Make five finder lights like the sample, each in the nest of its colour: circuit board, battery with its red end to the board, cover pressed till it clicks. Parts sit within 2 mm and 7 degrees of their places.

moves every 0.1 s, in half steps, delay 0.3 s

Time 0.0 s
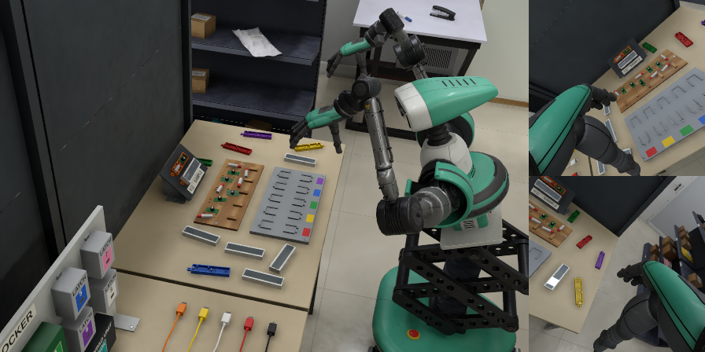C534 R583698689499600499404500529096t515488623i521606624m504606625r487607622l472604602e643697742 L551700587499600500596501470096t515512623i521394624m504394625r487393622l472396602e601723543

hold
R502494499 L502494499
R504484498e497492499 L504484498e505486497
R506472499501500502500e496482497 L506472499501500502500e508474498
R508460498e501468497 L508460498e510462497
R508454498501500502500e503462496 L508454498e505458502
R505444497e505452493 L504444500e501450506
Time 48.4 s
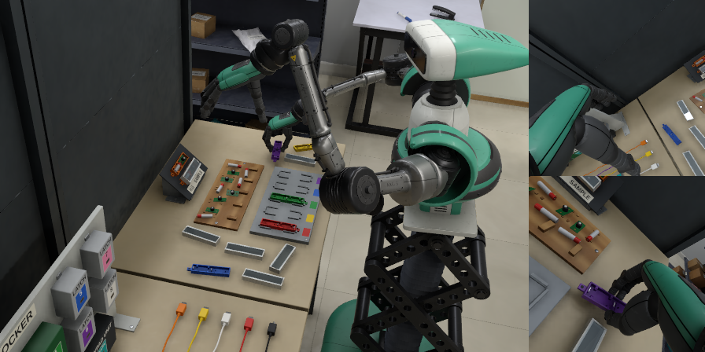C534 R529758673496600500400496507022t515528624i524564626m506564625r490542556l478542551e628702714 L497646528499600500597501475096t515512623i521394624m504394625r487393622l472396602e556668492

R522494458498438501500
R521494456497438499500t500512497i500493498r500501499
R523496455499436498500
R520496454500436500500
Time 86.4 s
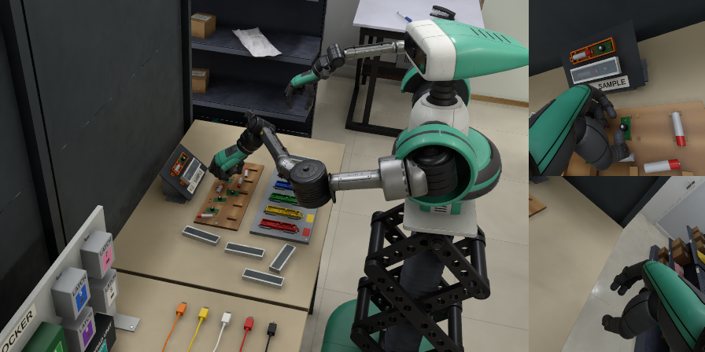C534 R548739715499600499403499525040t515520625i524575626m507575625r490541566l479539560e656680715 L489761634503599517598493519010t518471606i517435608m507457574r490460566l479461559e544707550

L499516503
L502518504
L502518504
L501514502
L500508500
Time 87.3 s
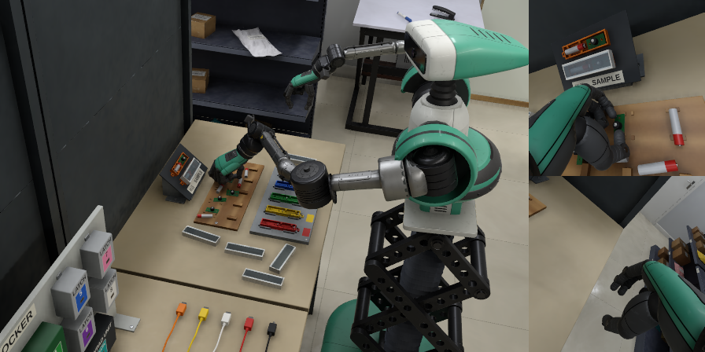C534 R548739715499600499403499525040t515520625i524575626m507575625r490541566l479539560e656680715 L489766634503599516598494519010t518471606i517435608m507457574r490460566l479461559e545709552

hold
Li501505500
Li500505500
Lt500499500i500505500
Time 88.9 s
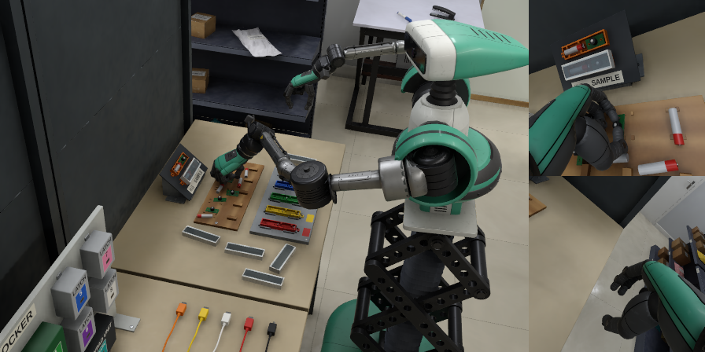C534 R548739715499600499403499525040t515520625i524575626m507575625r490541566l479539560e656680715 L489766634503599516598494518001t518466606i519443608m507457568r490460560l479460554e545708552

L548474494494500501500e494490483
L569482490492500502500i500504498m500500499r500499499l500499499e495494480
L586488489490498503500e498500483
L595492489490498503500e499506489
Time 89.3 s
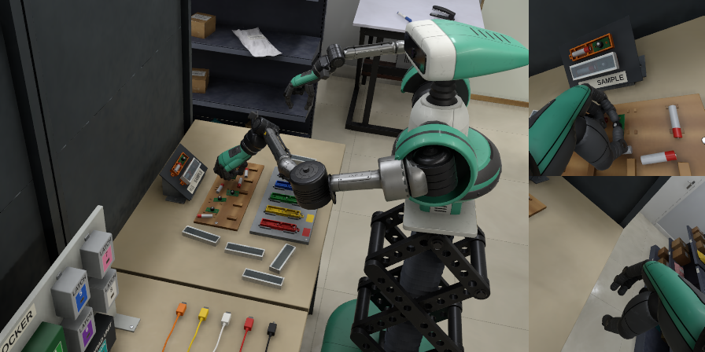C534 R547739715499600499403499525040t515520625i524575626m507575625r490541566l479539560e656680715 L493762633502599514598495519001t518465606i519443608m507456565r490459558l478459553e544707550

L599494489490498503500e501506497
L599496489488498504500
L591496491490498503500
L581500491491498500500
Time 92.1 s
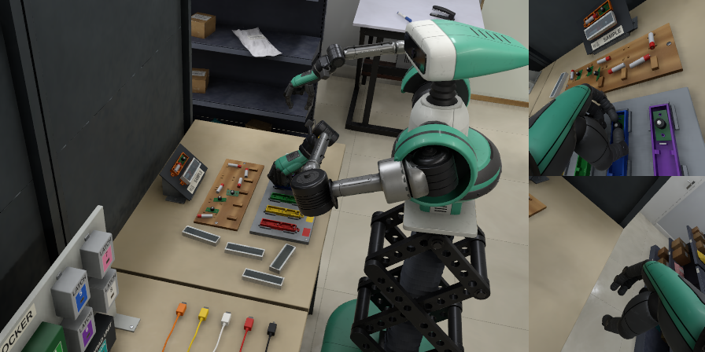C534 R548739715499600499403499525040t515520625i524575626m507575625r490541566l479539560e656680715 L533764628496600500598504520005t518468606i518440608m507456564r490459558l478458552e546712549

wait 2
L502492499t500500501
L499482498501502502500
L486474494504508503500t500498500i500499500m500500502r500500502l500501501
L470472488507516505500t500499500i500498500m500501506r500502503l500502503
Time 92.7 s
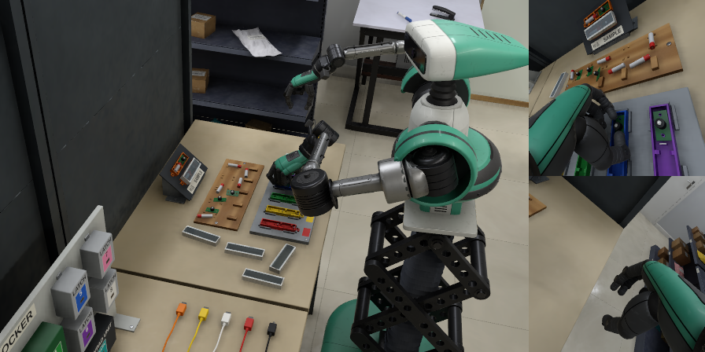C534 R548739715499600499403499525040t515520625i524575626m507575625r490541566l479539560e656680715 L533764628496600500598504520011t518473606i518437608m507456564r490459558l478458552e546712549

L449476478514528506500m500500506r500501506l500501502
L435484472520536508500m500500506l501502503e489474401
L423492467524542508500m499500504l501501505e498476383
L418496465528546506500m499500503r500500502e509480379
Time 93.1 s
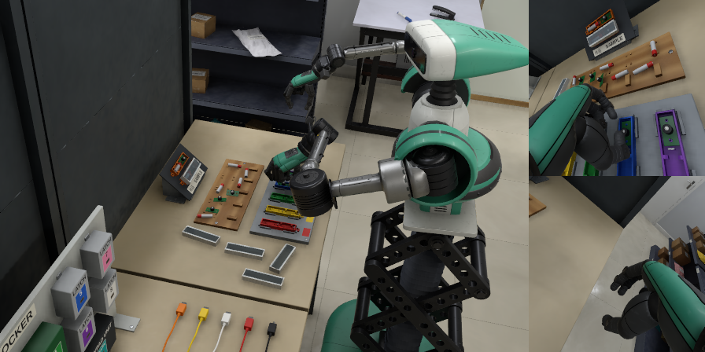C534 R548739715499600499403499525040t515520625i524575626m507575625r490541566l479539560e656680715 L530759627494600502599506515010t518471606i518436608m507456567r490459559l478460553e544710545

L414500462529548504500r500500502e520484383
L414500462528548502500m500500501e525484401
L421504466525544501500e522486427
L429506473525538501500e514486453
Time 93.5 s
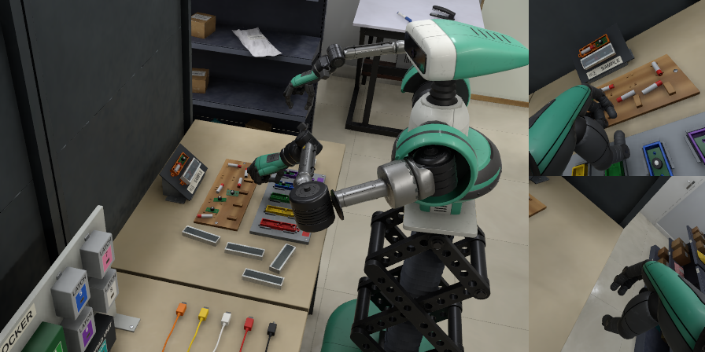C534 R548739715499600499403499525040t515520625i524575626m507575625r490541566l479539560e656680715 L515757622492598520599510488011t518471606i518435608m506457573r490460564l479461558e544705523

L441510480521530498500
L453514486517522498500
L472516494509514500500
L488516499504506500500
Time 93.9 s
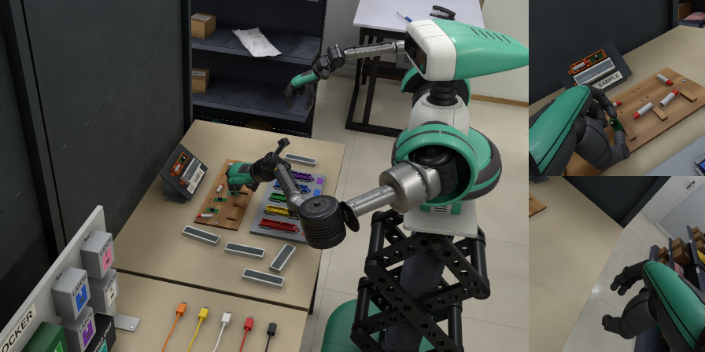C534 R548739715499600499403499525040t515520625i524575626m507575625r490541566l479539560e656680715 L500758616500593537590516460011t518471606i518435608m506457574r490460566l479461559e547702508

hold
hold
L501500502
hold
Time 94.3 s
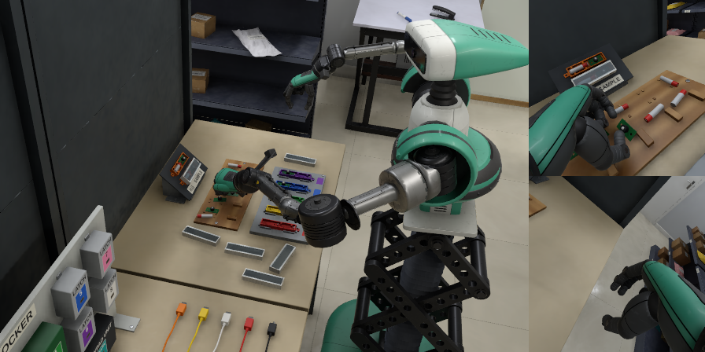C534 R547739715499600500403499525040t515520625i524575626m507575625r490541566l479539560e656680715 L493760615505590544585519451011t518471606i518435608m506457574r490460566l479461559e547700507

hold
L501504502
L504510503503500501500
L504516507
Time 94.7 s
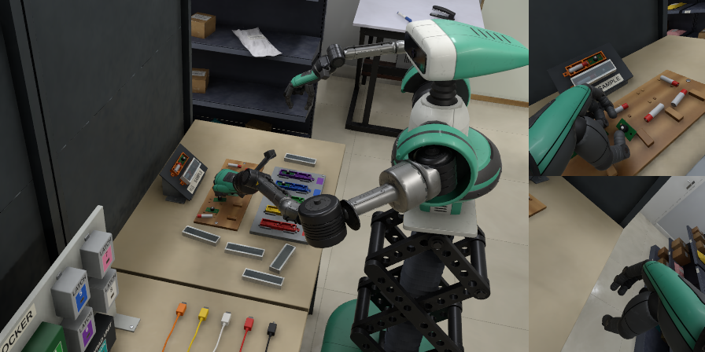C534 R548739715499600500403499525040t515520625i524575626m507575625r490541566l479539560e656680715 L493761615506589544586519452011t518471606i518435608m506457574r490460566l479461559e547701508

L502518508
L502516508
L501512506
L500506504
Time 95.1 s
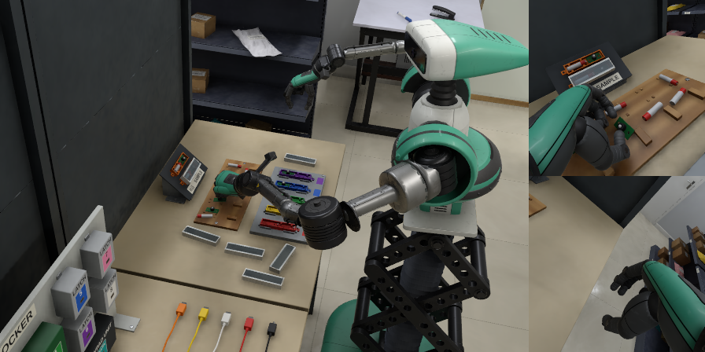C534 R548739715499600499403499525040t515520625i524575626m507575625r490541566l479539560e656680715 L493763615505589545586519452011t518471606i518435608m506457574r490460566l479461559e547702508

hold
hold
Lt500497500i500503500
Lt500495500i500505500
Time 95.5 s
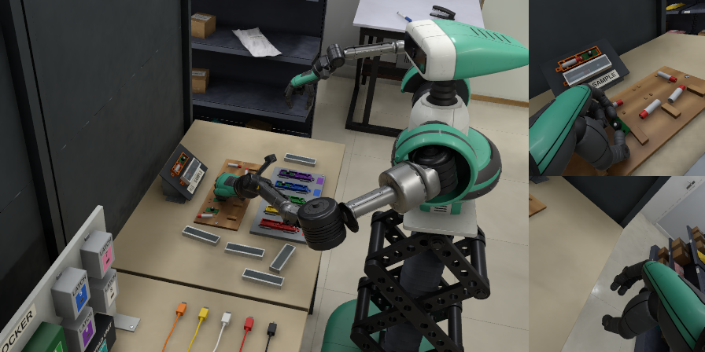C534 R548739715499600499403499525040t515520625i524575626m507575625r490541566l479539560e656680715 L494766617505589545585519452011t518471606i518435608m506457574r490460566l479461559e547704510

hold
Li501505500
Li501505500
Lt500499500i501505500
Lt500498500i500503500
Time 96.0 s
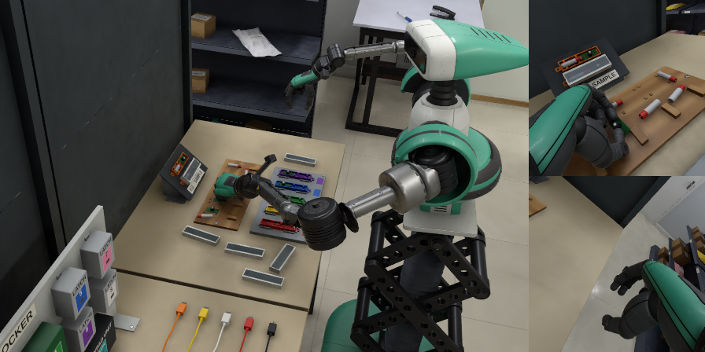C534 R548739715499600499403499525040t515520625i524575626m507575625r490541566l479539560e656680715 L494766617505589545586520452005t518468607i518438608m506457574r490460566l479461559e547704510

Lt500500499i500501499
Lt500498498i500503498m500500497r500500497l500499498
Ll501500497
Lt501496498i501504498m500500497l501500497
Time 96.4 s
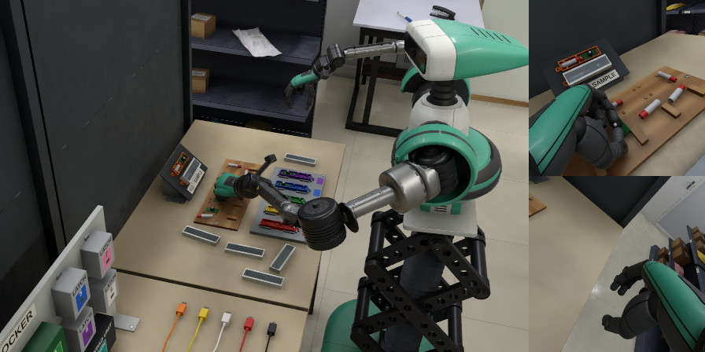C534 R548739715499600499403499525040t515520625i524575626m507575625r490541566l479539560e656680715 L494766617505589545586520452002t517466607i519443608m506457574r490460566l479461559e547704510

Lm500500497r500500497l501500498
Lm500500497l500500498
Lt500497499m500500497r500500497l500500498
Li500504498m500500497r500499497l500500498
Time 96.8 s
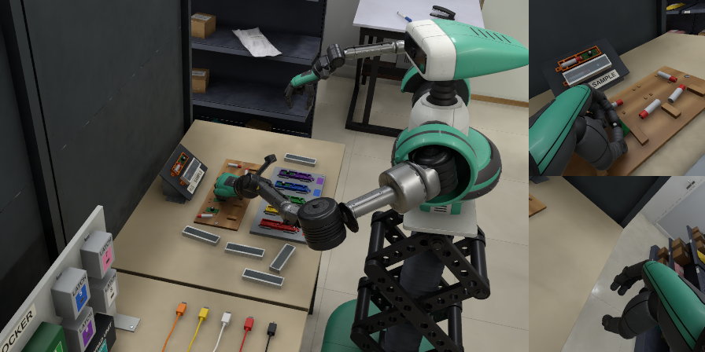C534 R548739715499600499403499525040t515520625i524575626m507575625r490541566l479539560e656680715 L494766617505589545586520452001t518466606i519443608m506457571r490460563l479461557e547704510

hold
L501494497m500499498l500499499
L503488492
L514482484494502501500m500499498r499499499l500499499
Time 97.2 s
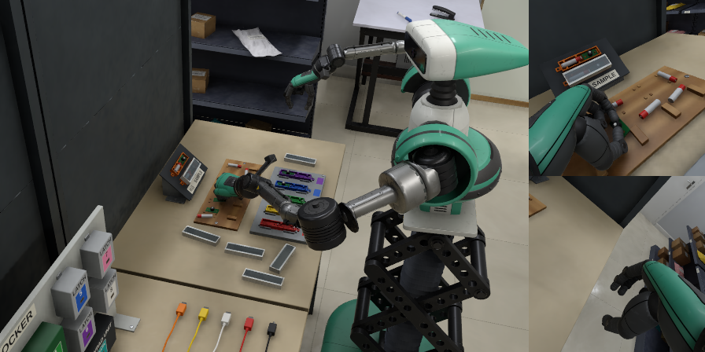C534 R548739715499600499403499525040t515520625i524575626m507575625r490541566l479539560e656680715 L494766617505589545586520452001t518466606i519443608m506456567r491459559l479461554e547704510

L529482477487502502500
L548482470482502504500
L564484462476502505500e513476462
L577484457470504508500
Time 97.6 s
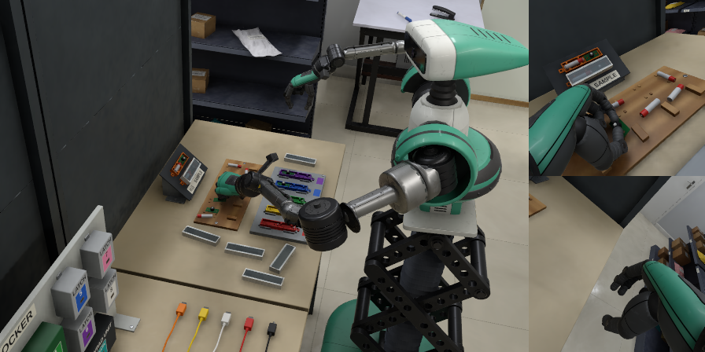C534 R547739715499600499403499525040t515520625i524575626m507575625r490541566l479539560e656680715 L496763614505591542585518451001t518466606i518443608m506455564r490458558l479459553e548702506

L584486454466506508500
L583490456468506507500
L574492461470504508500
L560498468477504507500
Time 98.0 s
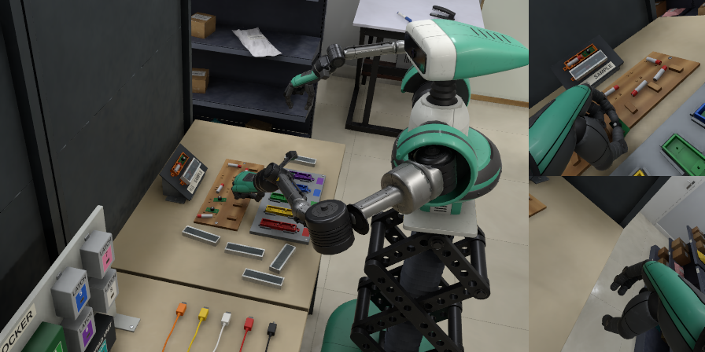C534 R548739715499600499403499525040t515520625i524575626m507575625r490541566l479539560e656680715 L509760606501596527583514447001t518466606i518443608m506455564r490458558l479459552e550699501

L548504474480502505500e502490495
L530510483487502502500
L514512493t500498499i500502499m500500501
L505510497497500499500i500502500m500501502r500500501l500500501
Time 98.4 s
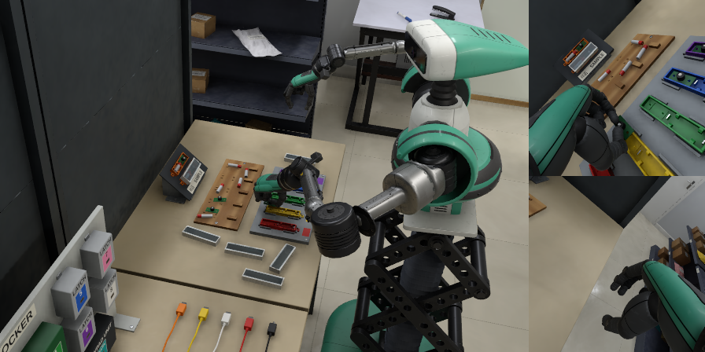C534 R548739715499600499403499525040t515520625i524575626m507575625r490541566l479539560e656680715 L522759598496600509581509443001t518465606i519444607m506455564r490458558l479459552e553697496

Lm500501503r500500502
Ll500500502
Li501503499m500500502
hold
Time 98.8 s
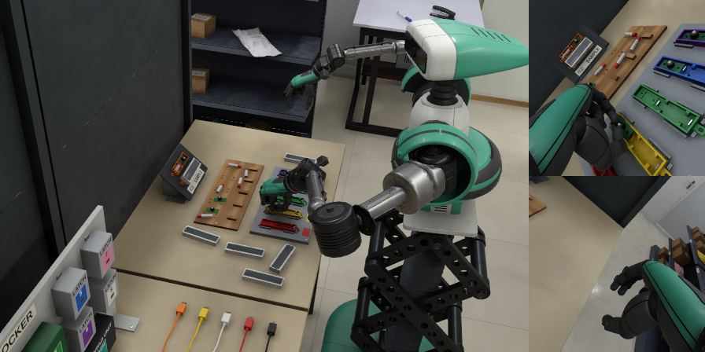C534 R548739715499600499403499525040t515520625i524575626m507575625r490541566l479539560e656680715 L525761596495600504581506442000t518465606i519444608m506456565r490458558l478459553e553696496

L497500499500496500500
L496500497501494502500
L496498497501494502500
L498496496500494500500
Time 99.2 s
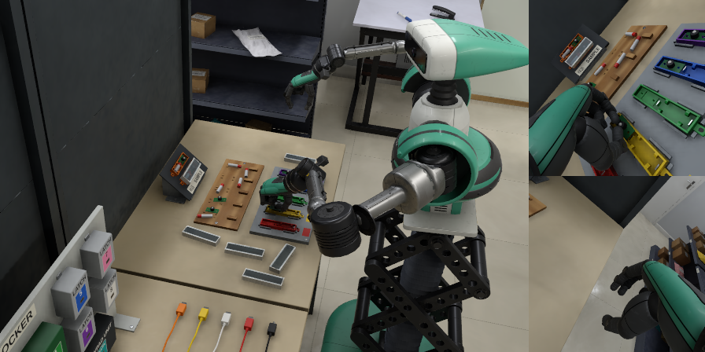C534 R548739715499600499403499525040t515520625i524575626m507575625r490541566l479539560e656680715 L525761596495600504582506443000t518465606i519444608m506456568r490458560l478459554e553696496

L499500498
L500504500
L500506500
L502506499t500498500
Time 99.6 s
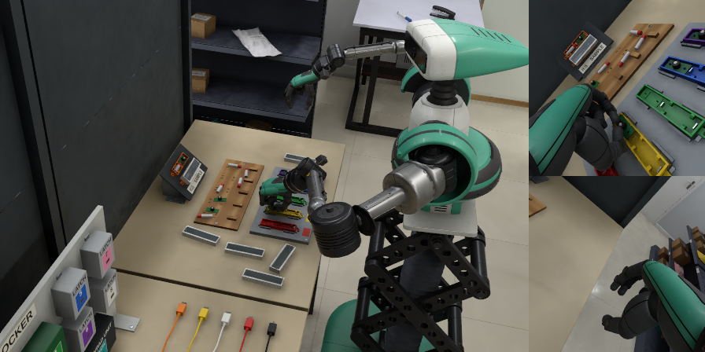C534 R548739715499600499403499525040t515520625i524575626m507575625r490541566l479539560e656680715 L524761595494600504584507446000t518465606i519444608m506456568r490458560l478459554e553697496

Lt500499500i500501500
Lt500501500i500497500m500500501r500500501
Lt500504500i499493501l500500501
Lt500507501i499491500m500500504r500501503l500500502
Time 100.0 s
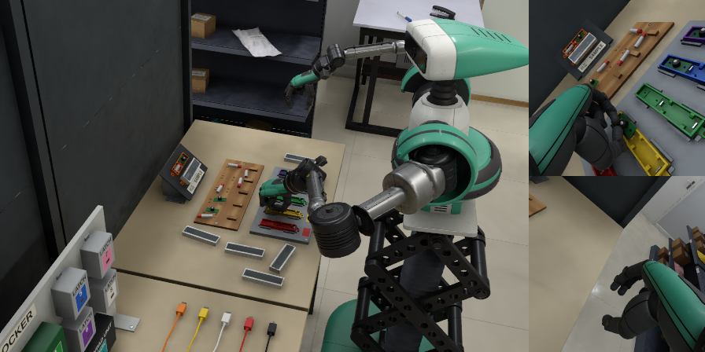C534 R548739715499600499403499525040t515520625i524575626m507575625r490541566l479539560e656680715 L525762595495600504584507446000t518464606i519446607m506456568r490458560l478459554e553697496

Lt500504501m500500504r500502503
Lm500500504r500502503l500500502
Li499499500m500500503r500500502
Lr500500502l500500501
